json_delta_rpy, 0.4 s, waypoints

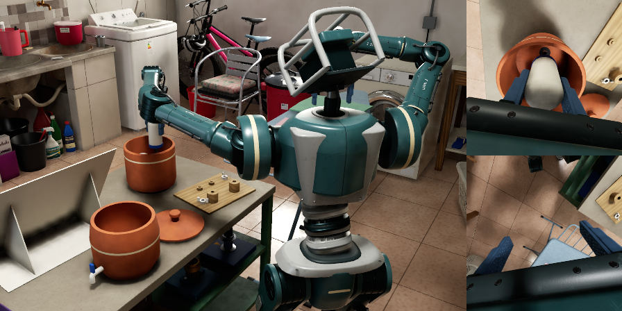R 332 -119 359, 0 0 -100, 0 100 0, 110. L 539 472 208, -1 1 -100, -68 -73 0, 49. Base. Camera -1153 465 865, 90 -15 -41, -16 -99 0

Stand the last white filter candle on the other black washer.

{"right": {"position": {"x": -0.2, "y": -0.2, "z": 0.1}}, "left": {"position": {"x": 0.1, "y": -0.8, "z": -63.7}, "rotation": {"roll": 0.0, "pitch": -0.1, "yaw": 0.0}, "grip": 0.36}, "base": {"forward": 0.0, "left": -0.2, "turn_left": 0.0}}
